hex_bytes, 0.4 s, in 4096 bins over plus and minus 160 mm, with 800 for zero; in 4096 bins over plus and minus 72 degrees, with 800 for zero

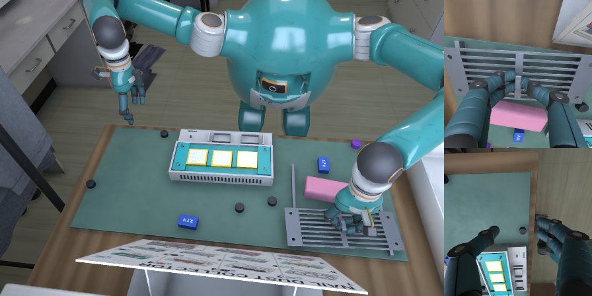R -267 594 658, 0 100 0, 10 0 100, 63, tips 0 -40 145, 12 39 147, -12 39 147. L 260 674 336, 0 100 0, -100 0 5, 5, tips 0 11 144, 12 -10 146, -12 -10 146. Base. Camera 1519, -3 76 65, 100 3 0

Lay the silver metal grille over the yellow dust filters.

80080080080080080080C800800800800800800800800800657A966977FE7FF80EFFF800800800800800800800800800800800800
